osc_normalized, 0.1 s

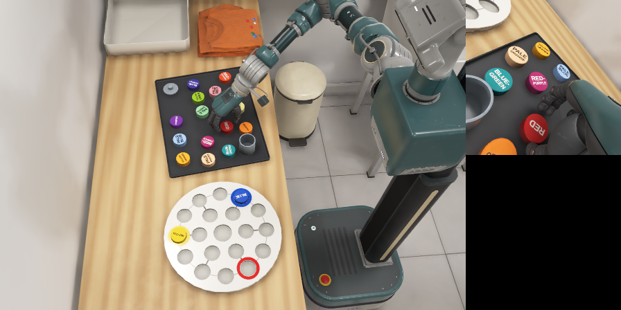R 466 -288 35, 0 0 -100, 95 32 0, 49, tips 15 15 124, 24 79 126, 6 79 125, -10 40 66, -21 39 59. Base. Camera 532 599 1232, -5 -54 -84, -99 11 -1

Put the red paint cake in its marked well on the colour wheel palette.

[0.002, 0.002, -0.010, 0.000, 0.000, 0.000, -0.02, 0.000, 0.000, 0.000, 0.000, 0.000, 0.000, 0.000, 0.000, 0.000, 0.000, 0.000, 0.000, 0.000, 0.000, 0.000, 0.000, 0.000, 0.000]
